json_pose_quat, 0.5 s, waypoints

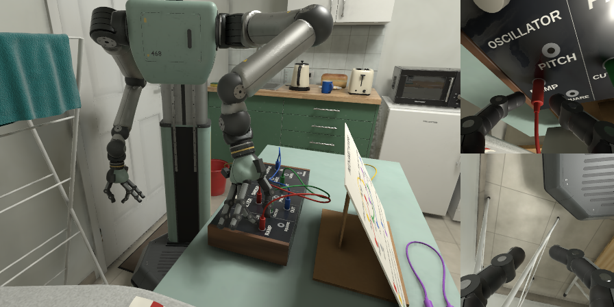R 88 -276 627, 13 -5 -99, 1 100 -5, 25, tips 0 -22 145, 23 102 129, 0 20 147, -23 102 129. L 601 288 896, 37 27 -89, -62 78 -2, 24, tips 0 22 145, 23 -100 132, 0 -20 146, -23 -99 132. Base. Camera 1181 210 1281, -93 1 -36, 0 100 1
{"right": {"position": [0.088, -0.276, 0.627], "rotation": [0.063, 0.002, 0.998, -0.025], "gripper": 0.025, "thumb": [0.000, -0.022, 0.145], "index": [0.023, 0.102, 0.129], "middle": [0.000, 0.020, 0.147], "ring": [-0.023, 0.102, 0.129]}, "left": {"position": [0.601, 0.288, 0.896], "rotation": [0.225, -0.324, 0.916, 0.068], "gripper": 0.024, "thumb": [0.000, 0.022, 0.145], "index": [0.023, -0.100, 0.132], "middle": [0.000, -0.020, 0.146], "ring": [-0.023, -0.099, 0.132]}, "base": [0.000, 0.000, 0.000]}

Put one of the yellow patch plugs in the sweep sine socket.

{"right": {"middle": [0.000, 0.021, 0.147]}, "left": {"position": [0.562, 0.257, 1.057], "gripper": 0.025, "index": [0.023, -0.102, 0.129], "middle": [0.000, -0.021, 0.146], "ring": [-0.023, -0.104, 0.128]}}
